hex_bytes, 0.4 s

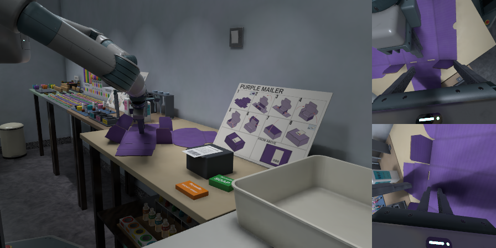R -216 363 1477, -2 82 57, 4 57 -82, 23. L -271 301 1527, 3 100 0, -100 3 -5, 128. Base. Camera 386, 0 22 98, 100 0 0

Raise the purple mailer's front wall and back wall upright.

800800800800800800CF38005D08008F78067FF000800800800
